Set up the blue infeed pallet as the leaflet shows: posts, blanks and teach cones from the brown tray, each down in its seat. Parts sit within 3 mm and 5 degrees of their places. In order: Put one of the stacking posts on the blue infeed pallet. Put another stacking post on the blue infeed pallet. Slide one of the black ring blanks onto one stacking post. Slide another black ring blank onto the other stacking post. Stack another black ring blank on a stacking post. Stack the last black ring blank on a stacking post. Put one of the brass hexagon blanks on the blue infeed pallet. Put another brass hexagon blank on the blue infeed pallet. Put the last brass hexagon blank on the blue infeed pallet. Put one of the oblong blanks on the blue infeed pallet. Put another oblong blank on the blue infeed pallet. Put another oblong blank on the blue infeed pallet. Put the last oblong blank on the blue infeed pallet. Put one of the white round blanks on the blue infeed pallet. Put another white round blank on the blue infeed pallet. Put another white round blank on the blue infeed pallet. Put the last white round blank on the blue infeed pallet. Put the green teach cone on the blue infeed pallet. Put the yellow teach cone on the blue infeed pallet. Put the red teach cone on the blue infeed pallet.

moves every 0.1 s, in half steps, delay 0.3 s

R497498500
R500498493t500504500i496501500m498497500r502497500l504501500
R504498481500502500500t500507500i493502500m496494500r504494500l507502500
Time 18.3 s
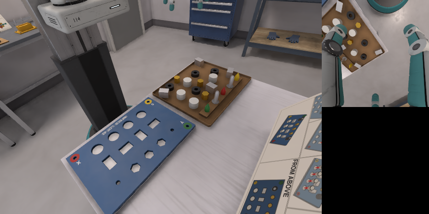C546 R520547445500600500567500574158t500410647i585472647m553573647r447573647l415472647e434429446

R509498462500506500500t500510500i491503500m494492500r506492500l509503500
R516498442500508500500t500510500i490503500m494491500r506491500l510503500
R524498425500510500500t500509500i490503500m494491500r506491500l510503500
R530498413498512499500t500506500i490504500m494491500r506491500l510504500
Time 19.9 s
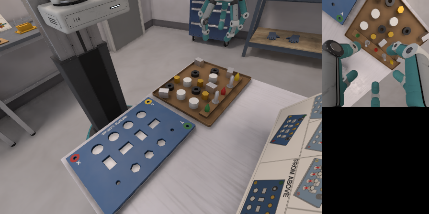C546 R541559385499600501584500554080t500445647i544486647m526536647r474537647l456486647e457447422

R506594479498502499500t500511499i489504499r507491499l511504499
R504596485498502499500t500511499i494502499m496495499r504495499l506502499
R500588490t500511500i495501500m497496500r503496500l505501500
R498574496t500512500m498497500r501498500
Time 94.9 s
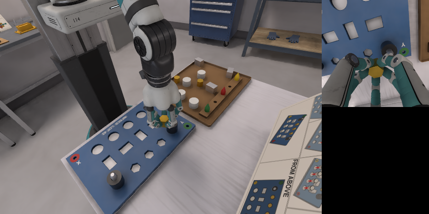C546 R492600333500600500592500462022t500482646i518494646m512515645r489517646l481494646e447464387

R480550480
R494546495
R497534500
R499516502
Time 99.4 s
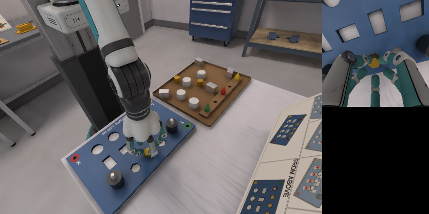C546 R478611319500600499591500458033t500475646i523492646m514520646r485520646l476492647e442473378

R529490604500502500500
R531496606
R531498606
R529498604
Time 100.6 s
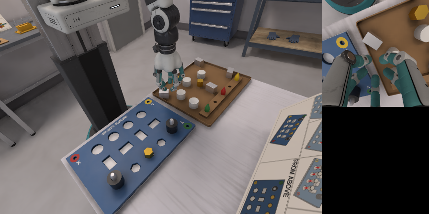C546 R499606387500600499589500455034t500475646i524492646m514520646r485520646l476492647e457453410

R524522588
R519530572
R512532544
R504528521
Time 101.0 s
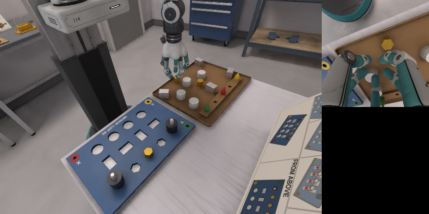C546 R505608410500600499589500454034t500475646i524492646m514520646r485520646l476492647e464453423

R500514507
R497502500
hold
R498498499
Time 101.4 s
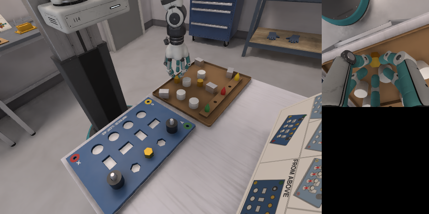C546 R508615418500600499589500453034t500475646i524492646m514520646r485520646l476492647e470458428

hold
hold
hold
R497498498
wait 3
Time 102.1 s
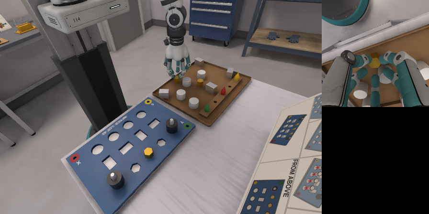C546 R508615418500600500589500454034t500475646i524492646m514520646r485520646l476492647e470458428

R496510502
R494522501
R494528501500502500500
R496526499
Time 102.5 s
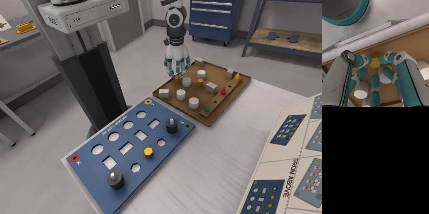C546 R508615418500600500589500454034t500475646i524492646m514520646r485520646l476492647e470458428

R497514500
hold
R497498500
hold
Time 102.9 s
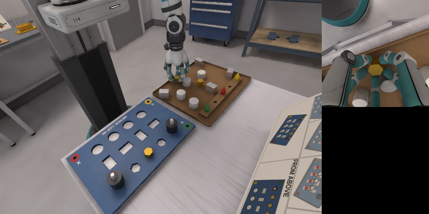C546 R507622418500600500588500453034t500475646i524492646m514520646r485520646l476492647e473463427

Rt500501500i499500500m500500501l502500500
Rt500504500i496501500m498497500r502497500l505501500
Rm498497500
Rt500504500i496502500m497496500r503497500l505502500
Rt500499500i496502500m497496500r503496500l501500500
Ri499500500m497496500
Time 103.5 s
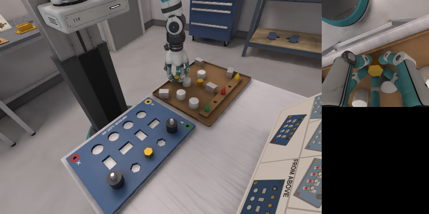C546 R508622418500600500588500453033t500476646i523492646m514520647r485520646l478493647e473463427

Rt500501499i498500499m499499499r500499499l503501498
Rt500511495i486505492m492488492r508489492l516505491
Rt500520489i474509482m485479482r515479483l528509482
Rt500525485i467511475m480473475r520473476l534511475
R498494499i468510477r519475478
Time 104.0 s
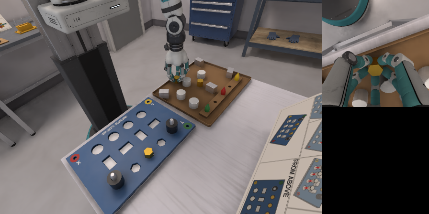C546 R508622418500600500588500453026t500477646i520493647m512516647r488517647l480493647e473463427

R498482499m481474477
R497468498i469509478
R494446488500506500500
R490430473500512500500
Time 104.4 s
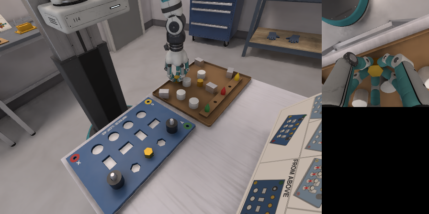C546 R508621418500600500588500453022t500480645i518495645m511515645r489515645l482495646e473463427

R485430446500522500500
R481440426500530500500
R480454417500536500500
R479468414500536500500
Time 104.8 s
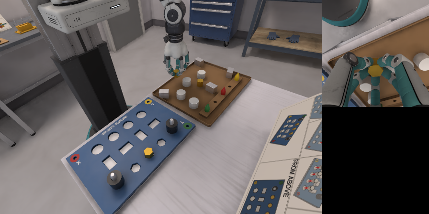C546 R506609414500600499585499447022t500480645i518495645m511515645r489515645l482495646e467455427

R479478414500536500500
R478484416500536500500
R478488416500536500500
R479492414500536500500
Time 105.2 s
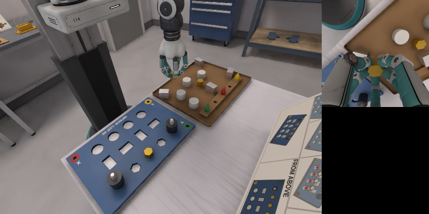C546 R503601397500600500570500429022t500480645i518495645m511515645r489515645l482495646e458449419

R479496414499536502500
R478496416499536502500
R478498416498536499500
R479500414498538499500i469508477m482474478r518475479l533509476
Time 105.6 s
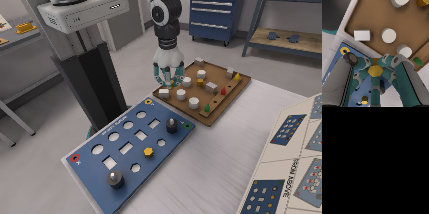C546 R498598376500600501544500410022t500480645i518495645m511515645r489515645l482495646e453450409

R479502414500538500500
R478504416500536500500
R478506416497536500500
R479510414497536500500
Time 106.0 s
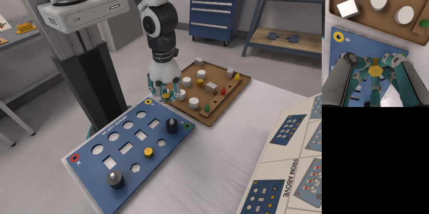C546 R494599357500600501517500401022t500480645i518495645m511515645r489515645l482495646e450454400

R480520420500534500500
R481532428500530500500
R487544450498520499500
R494552475498512499500
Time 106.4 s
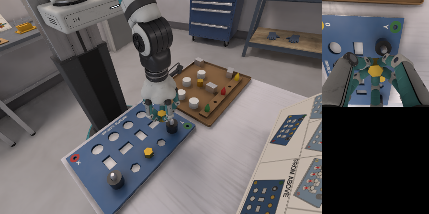C546 R490601338500600500489500401022t500480645i518495645m511515645r489515645l482495646e448460391

R498544493
R498532499t500524485m481475479r518476480l533508476
R499514502
hold
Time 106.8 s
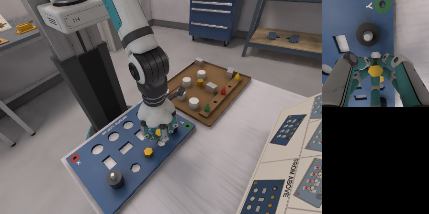C546 R488612328500600501475501403022t500480645i518495645m511515645r489515645l482495646e448471382

R499496502
hold
hold
hold
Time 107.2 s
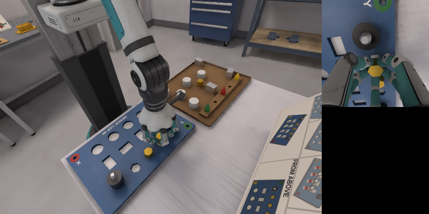C546 R488615328500600500475500403022t500480645i518495645m511515645r489515645l482494646e449474381

R499502502
R499506502500498500500
R500508500
R498506499
R497508500
R498508503
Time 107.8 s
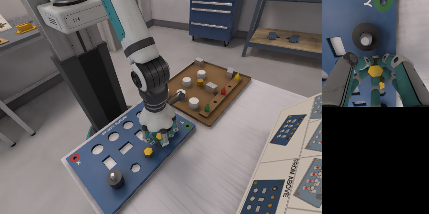C546 R488616328500600500476500403022t500480645i518495645m511515645r489515645l482494646e449475381

R499510502
R499510502
R497506500t500525484
hold
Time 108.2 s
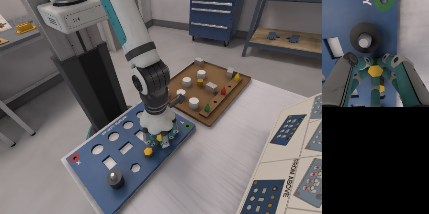C546 R488619328500600500476500403022t500480645i518495645m511515645r489515645l482494646e449477380

hold
hold
hold
Rt500519488i475506484m486480485r514481486l526507483
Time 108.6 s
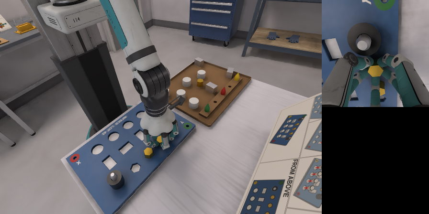C546 R488620328500600500476500403022t500480645i518495645m511515645r489515645l482494646e450478380

Rt500507497i491502496m495493496r505493496l510502495
Rt500499500i500500501m500500501r500500501l500500501
R499500502i501500500m500501500r500501500l499500500
Rm500500499r500500499
Rt500500499i500500499m500500499r500500499l500500499
Rt500498499i502499499m501501499r499501499l498499499
Rm501502499r499502499
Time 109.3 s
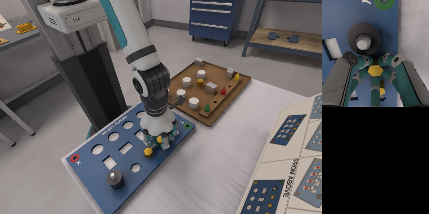C546 R488620328500600500476500403026t500478646i520494647m512517647r488517646l480494647e450478380

Rt500497500
Rt500499500m501501500r499501500
R497496500t500500501i502499501m502502501r499501501l498499501
R497484500t500500501r498502501
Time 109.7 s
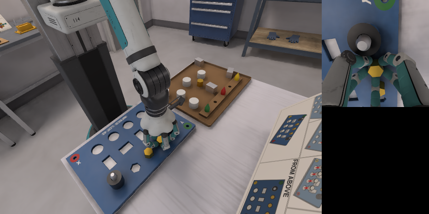C546 R488621328500600500476500403029t500476645i522494645m513518645r487518645l478494646e450478380

R499470502t500499501i502499501r498502501l498499501
R499452502m501501501
R501440506i501499500r499501501l499499500
R512440521500502500500
R525448544500504500500
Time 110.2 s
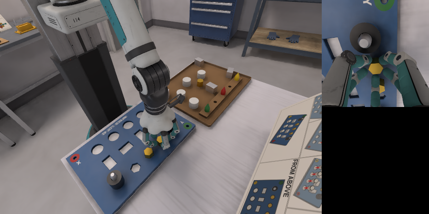C546 R488618328500600500476500403033t500475646i524493646m514520646r486520646l476493646e449476381

R538462566500504500500
R544472581500506500500
R550482587500506500500
R551488588500506500500
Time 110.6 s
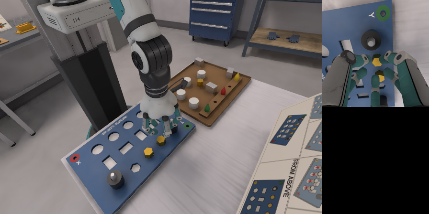C546 R491605333500600500474500403035t500475646i524492646m515521647r485521647l476492647e448466386

R550492590502506501500
R548494589501506498500
R548498589501508498500
R550500587500508500500
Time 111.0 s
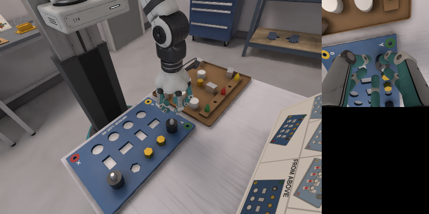C546 R502601352500600499470499405035t500475646i524492646m515521647r485521647l475492647e454460397

R551500588500506500500
R550502587501506498500
R550506587501506498500
R548510586501506498500
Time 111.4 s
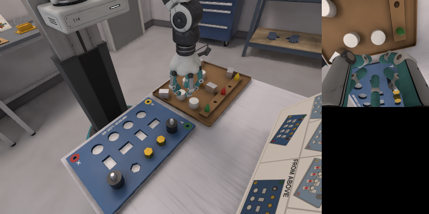C546 R512601370500600499465499406035t500475646i525492646m515521647r485521647l475492647e460458407

R548518586501506498500
R546528582501506498500
R537538568501506498500
R526544549
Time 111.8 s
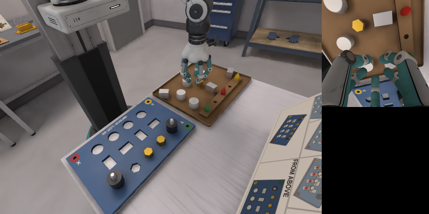C546 R524602389500600499461499408035t500475646i525492646m515521647r485521647l475492647e467459417

R512538527500502500500
R503528510
R499514502501500498500
R497504500
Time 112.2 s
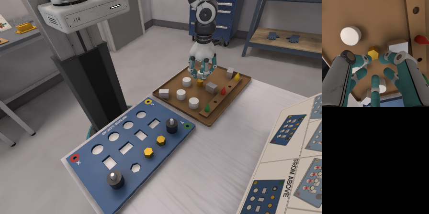C546 R534611407500600499457499410035t500475646i525492646m515521647r485521647l475492647e475467425

hold
hold
R497510500
R496520499500498500500
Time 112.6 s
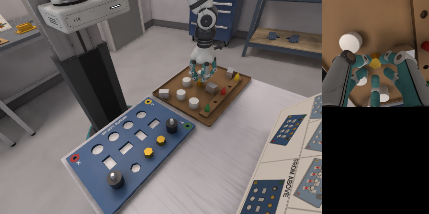C546 R535615408500600500456500410035t500474646i525492646m515521647r485521647l475492647e477470425

R496526499
R497524500
R497512500
R497502500
